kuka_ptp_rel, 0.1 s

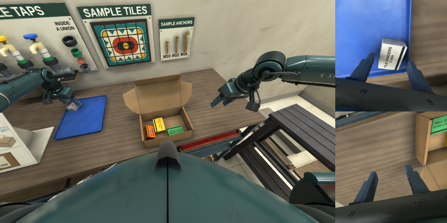R joints 117 61 -123 119 -88 57 -139, 445 -225 963, 26 22 -94, -27 95 14, 55. L joints 75 53 -86 42 85 -66 -16, 568 564 843, 18 11 -98, 9 99 13, 64. Torso joints 387. Base. Head 0 50. Camera 106 0 1311, 64 0 -77, 0 -100 0

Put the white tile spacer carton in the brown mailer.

L: PTP_REL {A1 -0.34, A2 -0.25, A3 0.09, A4 -0.37, A5 0.04, A6 0.29, A7 -0.13}
L: GRIP(59.9)
